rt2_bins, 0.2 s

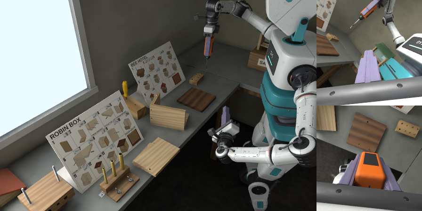R 438 -203 336, -1 0 -100, -23 -97 0, 42. L 338 184 226, -4 -99 14, -53 14 84, 0. Base. Camera 492 1179 985, 14 -78 -61, -99 -17 -1

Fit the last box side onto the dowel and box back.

0 128 128 128 128 128 128 191 126 137 127 99 117 164 197 128 128 128
